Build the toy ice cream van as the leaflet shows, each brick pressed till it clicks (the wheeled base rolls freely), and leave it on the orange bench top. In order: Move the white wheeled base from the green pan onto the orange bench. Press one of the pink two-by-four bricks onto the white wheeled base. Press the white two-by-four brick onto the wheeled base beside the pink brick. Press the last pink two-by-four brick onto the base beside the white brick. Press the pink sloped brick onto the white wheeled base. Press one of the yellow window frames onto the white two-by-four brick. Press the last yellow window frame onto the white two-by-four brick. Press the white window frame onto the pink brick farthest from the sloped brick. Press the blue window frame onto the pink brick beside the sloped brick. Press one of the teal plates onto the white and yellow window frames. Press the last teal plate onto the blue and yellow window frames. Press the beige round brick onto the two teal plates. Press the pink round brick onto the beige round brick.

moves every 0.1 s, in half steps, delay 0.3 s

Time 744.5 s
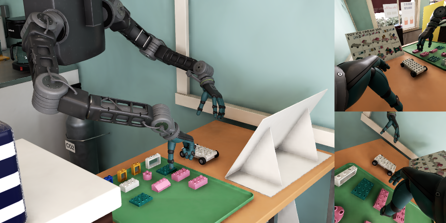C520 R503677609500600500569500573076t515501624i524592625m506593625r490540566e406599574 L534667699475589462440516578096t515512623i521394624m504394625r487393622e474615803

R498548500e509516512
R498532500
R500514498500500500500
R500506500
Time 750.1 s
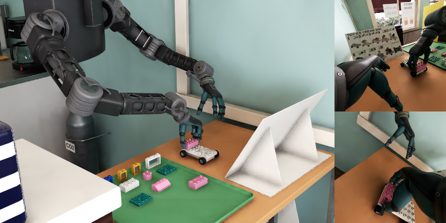C520 R514681659499600500569501572057t514511624i524583625m506583625r490543556e428608592 L534667699475589462440516578096t515512623i521394624m504394625r487393622e474615803

R498508500
R498512500
R498516500
R496520500
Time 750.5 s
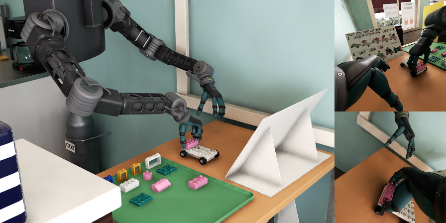C520 R514681659499600500569500572057t514511624i524583625m506583625r490543556e428608592 L534667699475589462440516578096t515512623i521394624m504394625r487393622e474615803

R496524502
R494528502
R494528502
R492530502t504543489
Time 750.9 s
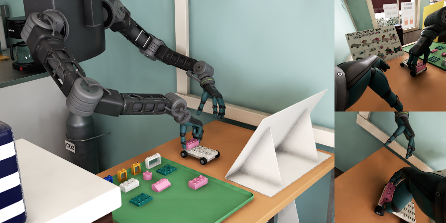C520 R515682659499600500569500572057t514510624i524582625m506582624r490543556e428609593 L534667699476589462440516578096t515512623i521394624m504394625r487393622e474615803

hold
hold
R490518504
R490510504
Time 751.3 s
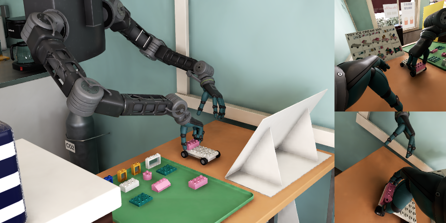C520 R515683659500600501569500572057t514509624i524581625m506581624r490543556e428609593 L534667699476589462440516578096t515512623i521394624m504394625r487393622e474615803

R492504502
R494500500t503533494i499485498m500486497
R496500498t501511499i500494499m500495499
Rt500499500i500501500m500501500
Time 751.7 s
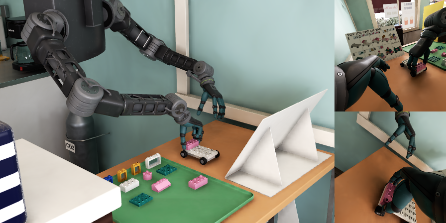C520 R514683660499600501569500572057t514509624i524581625m506582624r490543556e428609593 L534667699475589462440516578096t515512623i521394624m504394625r487393622e474615803

Rt500496500i500503500m500502500
Rt500495500i500504500m500504500
Rt501489499i499512500m500512500r500499504
Rt501494500i499508500r500499505
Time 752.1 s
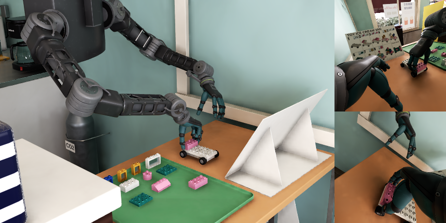C520 R514682659499600501569500572062t513507624i524583625m507584624r490543556e427609592 L534667699475589462440516578096t515512623i521394624m504394625r487393622e474615803

Rt501498500i500504500m500504500r500499505
Rm500499501r500499505
Rt501502500r500499505
hold
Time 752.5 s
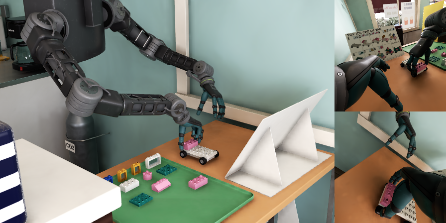C520 R514683659499600500569501572080t514499624i523593625m507595625r490541561e427609592 L534667699475589462440516578096t515512623i521394624m504394625r487393622e474615803

hold
hold
R500488500
R498472498e500484488
R487454483e489474472
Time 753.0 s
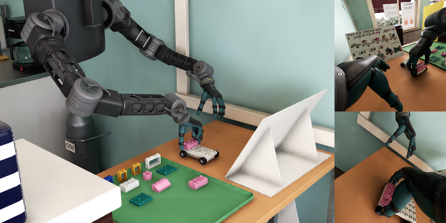C520 R514683659499600500569501572077t515501624i524592625m507593626r490540566e427609592 L534667699475589462440516578096t515512623i521394624m504394625r487393622e474615803

R473448467
R454466444
R437492427
R429504419
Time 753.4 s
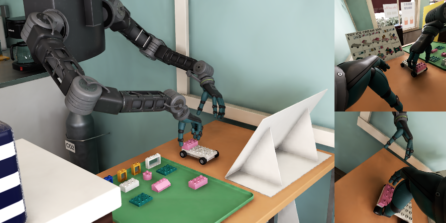C520 R512675657499600500569500572077t515501624i524592625m507593626r490540566e425604587 L534667699476589462440516578096t515512623i521394624m504394625r487393622e474615803

R431506419500498500500
R433506419
R431508419e424468461
R431508417e425464465
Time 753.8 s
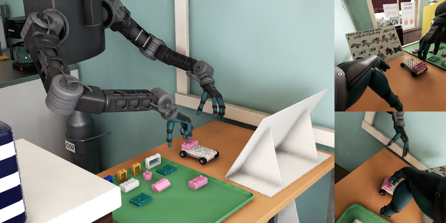C520 R499673642499600500569500572077t515501624i524592625m507593626r490540566e409600575 L534667699475589462440516578096t515512623i521394624m504394625r487393622e474615803

R431506417500500500500e425462471
R431506419
R431508419
R433506419500498500500
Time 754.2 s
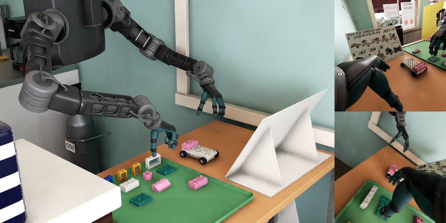C520 R484674624500600500569500573077t515501624i524592625m507593626r490540566e392593568 L534667699475589462440516578096t515512623i521394624m504394625r487393622e474615803

R433506419
R437506425
R445506434
R462504452
